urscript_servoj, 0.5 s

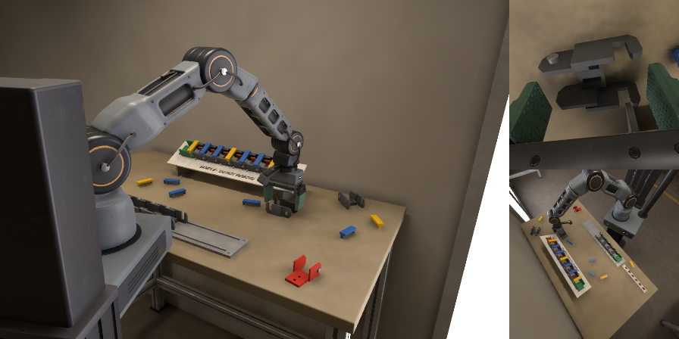R joints 40 53 80 0 47 -16, 474 -349 37, 0 0 -100, 40 92 0, 94. Torso joints 566. Base. Camera -558 -397 489, 94 13 -33, 15 -99 3
servoj([0.6998, 0.9236, 1.4028, -0.0014, 0.8125, -0.2848])
rq_move(0)
set_torso([0.566])
set_base([0.000, 0.000, 0.0000])

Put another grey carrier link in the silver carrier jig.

servoj([0.7004, 0.9638, 1.3962, 0.0011, 0.7757, -0.2867])
set_base([0.000, 0.000, 0.0001])
